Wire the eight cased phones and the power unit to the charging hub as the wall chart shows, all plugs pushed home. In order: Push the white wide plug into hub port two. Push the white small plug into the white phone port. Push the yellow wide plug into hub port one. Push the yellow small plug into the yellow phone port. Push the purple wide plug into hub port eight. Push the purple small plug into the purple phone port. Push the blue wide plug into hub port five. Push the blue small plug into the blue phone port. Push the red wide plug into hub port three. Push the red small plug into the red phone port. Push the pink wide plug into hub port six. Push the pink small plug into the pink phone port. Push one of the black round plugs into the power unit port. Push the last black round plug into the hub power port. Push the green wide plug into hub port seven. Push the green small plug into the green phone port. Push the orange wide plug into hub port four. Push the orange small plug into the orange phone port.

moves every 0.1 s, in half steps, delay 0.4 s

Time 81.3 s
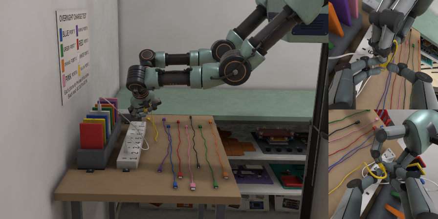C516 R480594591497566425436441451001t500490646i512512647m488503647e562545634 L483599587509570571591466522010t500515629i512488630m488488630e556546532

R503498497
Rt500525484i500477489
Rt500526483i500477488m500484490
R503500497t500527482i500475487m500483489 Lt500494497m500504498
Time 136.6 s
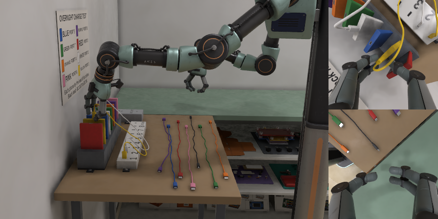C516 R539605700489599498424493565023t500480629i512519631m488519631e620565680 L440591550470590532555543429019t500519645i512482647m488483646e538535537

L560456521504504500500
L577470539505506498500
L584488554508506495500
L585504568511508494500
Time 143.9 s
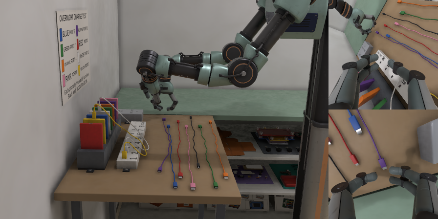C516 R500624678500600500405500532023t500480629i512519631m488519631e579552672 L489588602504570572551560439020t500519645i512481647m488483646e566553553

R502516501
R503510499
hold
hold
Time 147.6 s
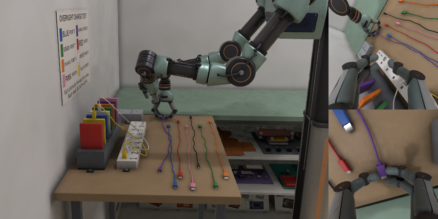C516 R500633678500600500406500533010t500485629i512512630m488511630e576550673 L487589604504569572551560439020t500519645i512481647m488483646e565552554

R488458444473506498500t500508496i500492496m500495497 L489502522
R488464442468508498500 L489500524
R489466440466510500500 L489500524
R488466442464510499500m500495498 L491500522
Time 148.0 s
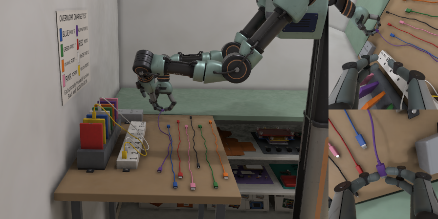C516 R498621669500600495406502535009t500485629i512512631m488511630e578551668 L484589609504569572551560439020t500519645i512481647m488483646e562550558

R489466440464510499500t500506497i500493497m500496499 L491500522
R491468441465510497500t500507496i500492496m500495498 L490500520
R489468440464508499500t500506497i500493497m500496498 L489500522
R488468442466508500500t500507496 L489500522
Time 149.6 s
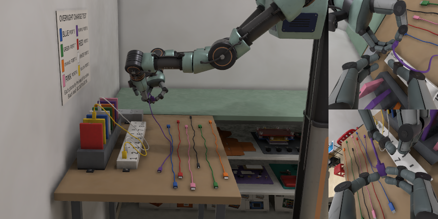C516 R489599629494570429415534540009t500485629i512512631m488510631e572546668 L476591624504570572551561439020t500519645i512481647m488483646e552540568

hold
L511498500
L519498501498500499500
L527498502496500499500
L532498502496500499500
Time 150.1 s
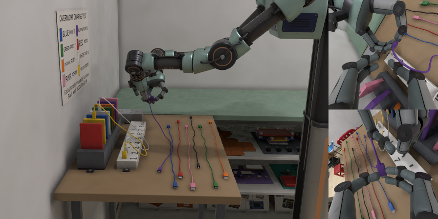C516 R489599629494570429415534540009t500485629i512512631m488510631e572546668 L476591623504570572551560439020t500519645i512481647m488483646e552540568

L535502503496502499500
L531502503496502499500
L522502504
L511502504498500499500t500496500i500505499m500503500
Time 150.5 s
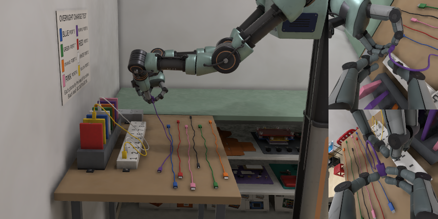C516 R489599629494570429415534540009t500485629i512512631m488510631e572546668 L480591624504571570551559438020t500519645i512481647m488483646e555543568

L507504503m500504500
L505504504t500495500i500505500
Lt500495500i500504500m500504500
L504500501t500496500i500504500m500504500
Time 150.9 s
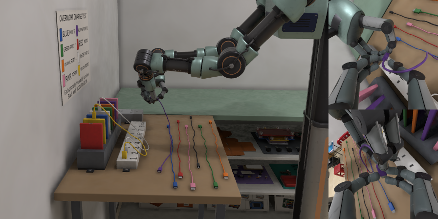C516 R489599629494570429415534540009t500485630i512512631m488510631e572546668 L485592624505572569551557436019t500519645i512482647m488483646e560547569

L504500501t500495500i500505500m500504500
L504500501t500495500i500505500m500504500
Lt500501500i500505500m500504500
L504500501i500499500m500504501
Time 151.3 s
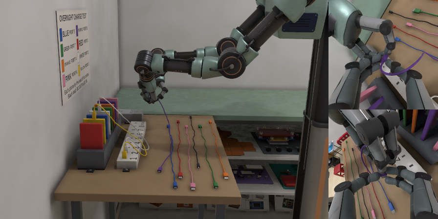C516 R489599629494570429415534540009t500485629i512512631m488510631e572546668 L485594625506573569551557436008t500513645i512487646m488487646e561548570

Li500499499m500504500
Lm500505500
Lm500506500
L504500501m500505500
Lt500494498i500504499m500503498
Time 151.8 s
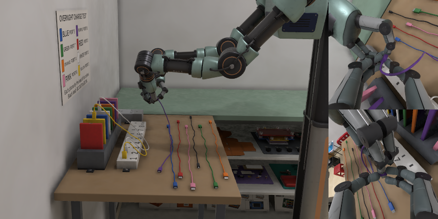C516 R489599629494570429415534540009t500485629i512512631m488510631e572546668 L486594625506573569551557436003t500512646i512490647m488492647e561548570

Ri500492496 L504500501i500505499m500503498
Rt500507496i500491495m500495497 Lt500494498
L504500501t500495498m500502499
Rt500508496 Lt500494498i500505498m500503499
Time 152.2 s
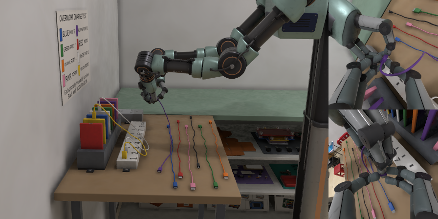C516 R489599629494570429415534540009t500485629i512512631m488511631e572546668 L486594625506573569551557436002t500512646i512489646m488497647e561548570

Ri500490495m500494497 L504500501t500493497i500506497m500503498
Rt500509495m500494496 Lt500493497i500507497m500504498
Lt500492497m500504498
Lt500492496i500508497m500504498
Ri500489494 Lt500491496i500509497m500505498
Rt500507497i500492496m500495498 Lt500490496
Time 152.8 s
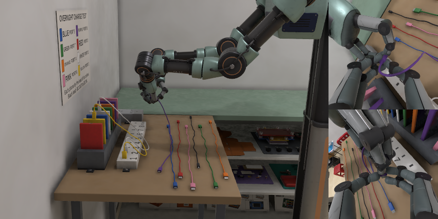C516 R489599629494570429415534540009t500485630i512512631m488510631e572546668 L486595626506573569551557436000t500509645i512490646m488500645e561548570

Rt500502499i500497499m500498499 Lt500490495i500510496m500506497
Rt500499500i500501500m500501500 Lt500489495i500511496m500507497
Rt500498500i500502500m500502500 Lt500488494m500507496
Rt500496500i500504500m500504500 Lt500487494i500512495m500507496
Rt500495500i500504500m500505500 Li500513495m500508496
Ri500505500m500508500 Lt500486493i500514494m500508496
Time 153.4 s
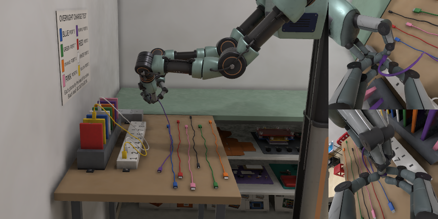C516 R489599629494570429415534540009t500485630i512513631m488511631e572546668 L486595626506573569551557436000t500508644i512490646m488501645e561548570

Rm500507499 Lt500488494i500512495m500507496
Ri500502500m500504500
Rm500501500
Rm500499500 Lm500507497
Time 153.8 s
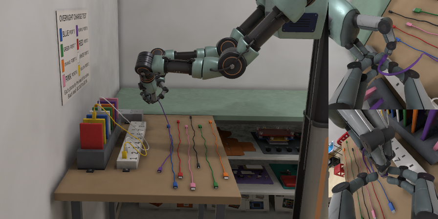C516 R489599629494570429415534540018t500481630i512517631m488515631e572546668 L486595626506573569552557436000t500508644i512490647m488501645e561548570

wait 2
Rt500501500
R504498501
R506500507
R509504516
R511508526
R514510531
R514510529
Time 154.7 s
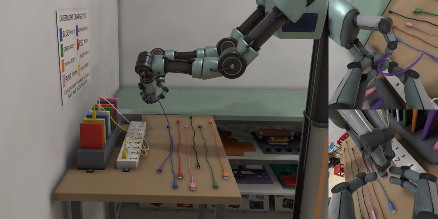C516 R489599629494570429415534540022t500480630i512519631m488519631e572546668 L486595626506573569551557436000t500508644i512490647m488501645e561548570

R511506521
R506500511
hold
R503498499
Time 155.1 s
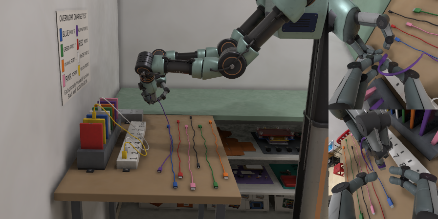C516 R491601634494570429415533540022t500480630i512519631m488519631e573547671 L486595626506573569551557436000t500508644i512490647m488501645e561548570

hold
hold
hold
hold
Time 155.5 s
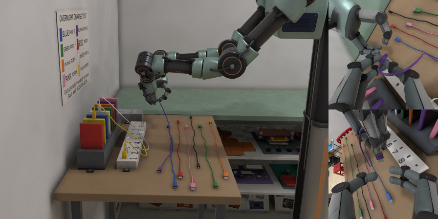C516 R492602637494570429415534540022t500480630i512519631m488519631e574548673 L486595626506573569551557436000t500508644i512490647m488501645e561548570

R509498505502494507500 L501498496497498501500
R515500512503490514500 L499500491495496502500
R521504519505486519500 L498500484492494503500
R525506523505480526500 L495500479490494503500
R529506524506478528500 L494502476488494504500
R529506524506478528500 L492502476490494505500
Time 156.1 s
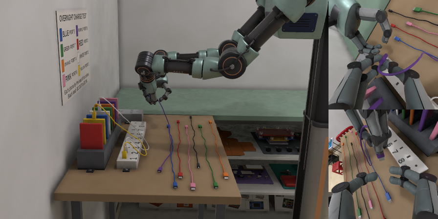C516 R492602638493570429413530538022t500480630i512519631m488519631e575549673 L486595625505573568552556436000t500508644i512490647m488501645e561548570

R530504522506478528500 L494504476490492505500
R531500521506478528500 L493502478488492504500
R533500519509476527500 L493502478488494504500
R535500520509476527500 L493502478488494504500
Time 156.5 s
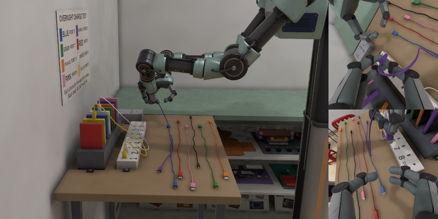C516 R498604643490572431404511526022t500480630i512519631m488519631e582553674 L484596621500578562553553434000t500508644i512490647m488501645e563549570

R535498520509476527500 L494504476488492504500
R536496518510476525500 L494502476490492505500
R537494516510476525500 L494502476490494505500
R537494515510476525500 L492502477488494504500
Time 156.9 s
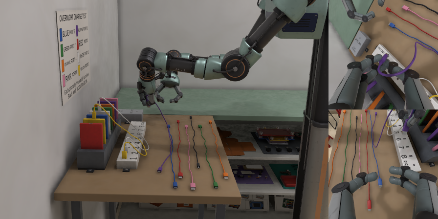C516 R504605647486574434401489509022t500480630i512519631m488519631e590558676 L482597616494583555555549432000t500508644i512490647m488501645e564550569

R538494513510476525500 L493504478488492504500
R538492513510474525500 L493502478490492505500
R539490511510474523500 L493502478490494505500
R539490509510474523500 L492502477487494506500
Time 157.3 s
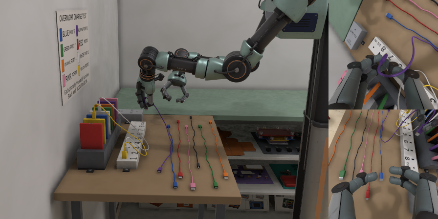C516 R511604652483575436405470489022t500480630i512519631m488519631e599562678 L480598610489587548557545431000t500508644i512490647m488501645e565551569

R540488507510474523500 L493502478488492504500
R540488507510476523500 L495502479490492505500
R532490506508480518500 L496502481490494503500
R524492505506484511500 L497502486493496502500
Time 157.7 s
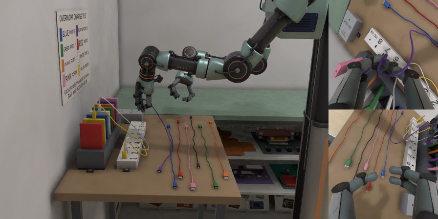C516 R519603654481577439416455469022t500480630i512519631m488519631e608564679 L477599606484591539560541431000t500508644i512490647m488501645e565551569

R512494502502492505500
R504498500
hold
R503498499500500500500
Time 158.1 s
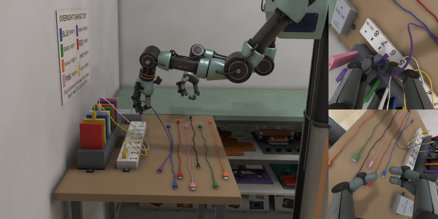C516 R527601656479578441430446453022t500480630i512519631m488519631e617565681 L476600601480593531562537431000t500508644i512490647m488501645e566551569

B500500499
R503498499 B500500489
B500499472
B500499455
B500499447
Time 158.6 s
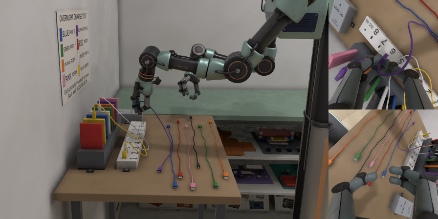C516 R528601656479578441432445451022t500480630i512519631m488519631e618565681 L475600601479593531563537431000t500508644i512490647m488501645e566551569

B500499448
L503498499499500502500 B500499458
B500500475
L502498494
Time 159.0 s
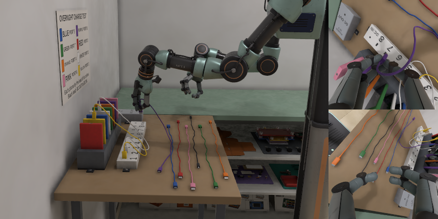C516 R531600664475579443429446456022t500480630i512519631m488519631e624565682 L475600613482593532557537427000t500508644i512490647m488501645e563551575

hold
hold
hold
hold
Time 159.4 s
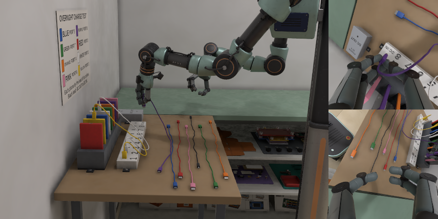C516 R539601678468578446424445466022t500480630i512519631m488519631e633565684 L477600634485593534547536420000t500508644i512490647m488501645e559552584

hold
hold
hold
L494500487494496504500
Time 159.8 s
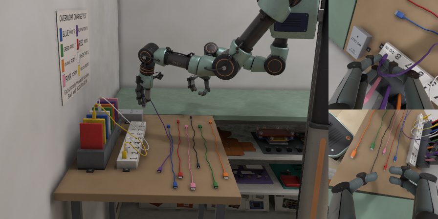C516 R539600677468578447424446465022t500480630i512519631m488519631e633565684 L476600633485593534547537420000t500508644i512490647m488501645e559552584

L486504475489492506500
L478512468486490509500
L471522465483488511500
L467538474488492508500
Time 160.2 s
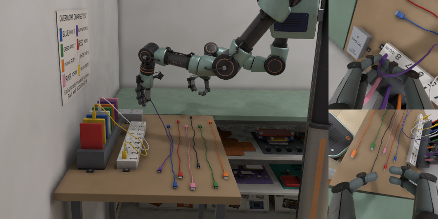C516 R539600677468578447424445465022t500480630i512519631m488519631e633565684 L477600633485593534547537420000t500508644i512490647m488501645e559552584

L470550488494496504500
L481544495t500486493i500514494m500508495
L492528499t500483491i500516493m500510494
L500510500t500484492
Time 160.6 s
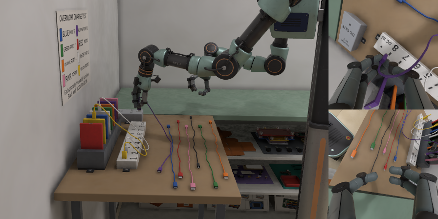C516 R539600677468578447424445465022t500480630i512519631m488519631e633565684 L471604627478595523551532420000t500508644i512490647m488501645e559551584

Lt500488494i500512495m500506497
hold
hold
hold
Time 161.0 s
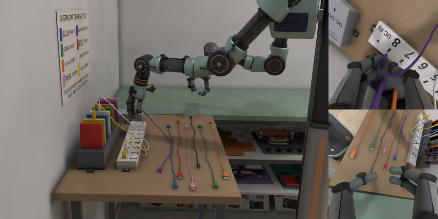C516 R539601677468578447424446465022t500480630i512519631m488519631e633565684 L466613626476595520552530420000t500507644i512490647m488502644e554548584

hold
hold
hold
hold
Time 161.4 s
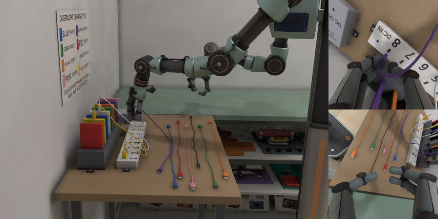C516 R539600677468578447424445465022t500480630i512519631m488519631e633565684 L466613626475595520552530420000t500507644i512490647m488501645e554548584

L504500500
L505504498
L505506498
L505506498
L507506498497500501500
L507508498
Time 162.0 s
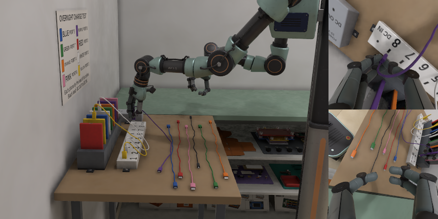C516 R539600677468578447424445465022t500480630i512519631m488519631e633565684 L466613626475595520552530420000t500507644i512490647m488501645e554549584

L504506500
L503506499
L503508499
L501508498
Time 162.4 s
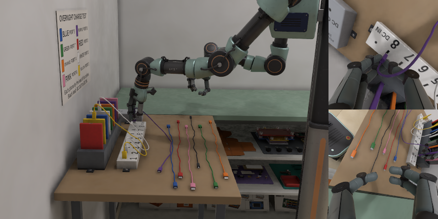C516 R539600677468578447424445465022t500480630i512519631m488519631e633565684 L467615625475595519552530420000t500507644i512490647m488501645e555549584

L501506498
L503506499
L505508498
L505508498
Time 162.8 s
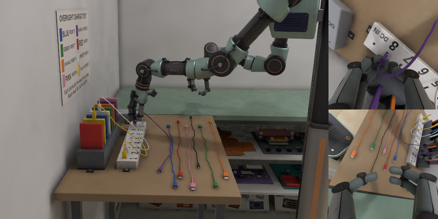C516 R539600677468578447424445465022t500480630i512519631m488519631e633565684 L468618626475595519552530420000t500507644i512490647m488501645e555549584

L503508497t500485492i500515493m500509495
L503508497t500483491i500518492m500512494
Lt500480489i500520491m500514492
L505508498t500478486i500522489m500516490
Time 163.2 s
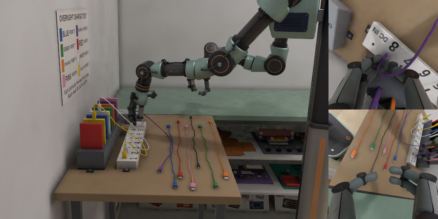C516 R539600677468578447424445465022t500480630i512519631m488519631e633565684 L468619626475595519551530420000t500507644i512490647m488501645e555549584

L506510496t500475484i500525487m500517489
L506514496i500526486m500518488
L506516496
L507518494m500517489
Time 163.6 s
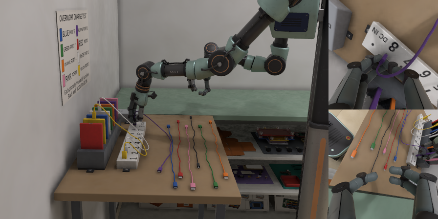C516 R539600677468578447424445465022t500480630i512519631m488519631e633565684 L468619626475595519551530420000t500506644i512490646m488502644e555549584

L507520494
L507522494
L507524494
L507528492
